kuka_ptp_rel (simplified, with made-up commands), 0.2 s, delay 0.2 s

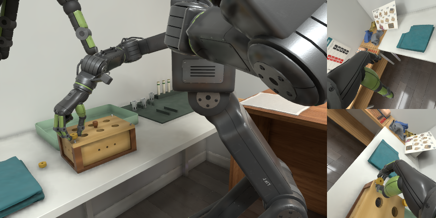R joints 76 4 -93 94 52 -56 41, 405 169 896, -1 0 -100, 54 84 0, 17, tips 15 32 124, 23 65 125, 6 64 124, -10 43 56, -22 42 51. L joints 103 121 -53 128 99 -99 26, 203 481 1174, -1 0 -100, -94 -34 1, 96, tips 15 12 123, 21 -106 124, 4 -106 125, -13 -107 122, -28 -104 102. Torso joints 436. Base. Camera -26 768 1192, 22 -92 -31, -97 -22 -3

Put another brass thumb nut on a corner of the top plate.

R: PTP_REL {A1 0.87, A2 0.02, A3 0.21, A4 -2.57, A5 7.30, A6 2.77, A7 -11.61}
R: GRIP(30.1)
R: SET_thumb({thumb_x -0.1, thumb_y -6.0, thumb_z 0.2})
R: SET_index({index_x 0.2, index_y 5.0, index_z 0.2})
R: SET_middle({middle_x 0.0, middle_y 5.2, middle_z 0.3})
R: SET_ring({ring_x 0.1, ring_y -0.6, ring_z 2.2})
R: SET_little({little_x -0.2, little_y -0.5, little_z 2.0})
